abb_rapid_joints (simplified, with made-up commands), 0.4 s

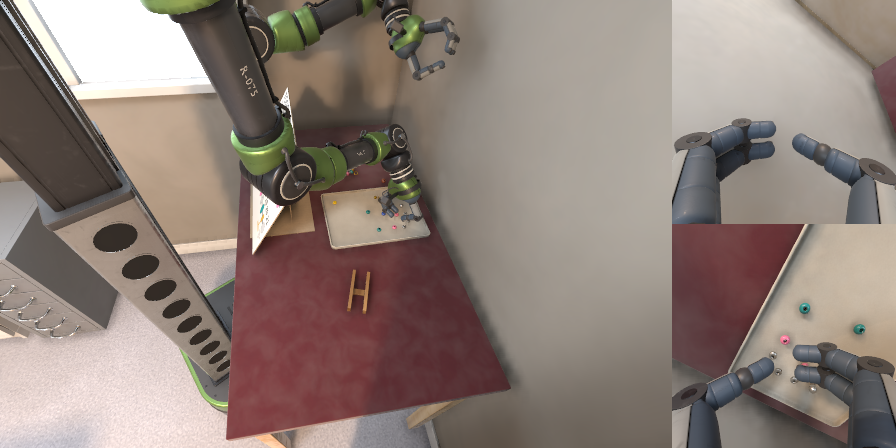R joints -7 5 73 -43 -80 -83, 492 -255 50, 1 -4 -100, -15 99 -4, 18, tips 0 -18 130, 12 17 131, -12 17 131. L joints -20 34 76 48 -100 -38, 614 -195 443, 10 -99 -12, -43 7 -90, 16, tips 0 17 129, 12 -16 130, -12 -16 130. Torso joints 785. Base. Camera -34 -595 732, 41 49 -77, 78 -62 2
T_ROB_R: MoveAbsJ [-6.5,5.4,73.1,-43.1,-80.1,-83.4], v10, fine, tool0;
T_ROB_R: g_MoveTo 18.2;
T_ROB_R: Set_thumb [0.0,-18.3,129.5];
T_ROB_R: Set_index [11.5,16.8,130.5];
T_ROB_R: Set_middle [-11.5,17.0,130.8];
T_ROB_L: MoveAbsJ [-20.3,33.6,76.1,48.5,-99.7,-37.6], v10, fine, tool0;
T_ROB_L: g_MoveTo 15.6;
T_ROB_L: Set_thumb [0.0,16.7,129.1];
T_ROB_L: Set_index [11.5,-16.2,130.5];
T_ROB_L: Set_middle [-11.5,-15.9,130.4];
Set_torso [784.9];
Set_base [0.0,0.0,0.0];

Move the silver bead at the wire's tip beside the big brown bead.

T_ROB_R: MoveAbsJ [-7.2,6.0,72.3,-43.3,-80.6,-82.9], v200, fine, tool0;
T_ROB_R: g_MoveTo 18.4;
T_ROB_R: Set_thumb [0.0,-18.0,129.4];
T_ROB_R: Set_index [11.5,17.0,130.5];
T_ROB_R: Set_middle [-11.5,16.4,130.7];
T_ROB_L: MoveAbsJ [-19.6,33.7,75.6,48.9,-99.9,-38.2], v200, fine, tool0;
T_ROB_L: g_MoveTo 15.7;
T_ROB_L: Set_thumb [0.0,16.8,129.1];
T_ROB_L: Set_index [11.5,-16.3,130.4];
T_ROB_L: Set_middle [-11.5,-16.0,130.4];
Set_base [29.4,50.2,0.7];
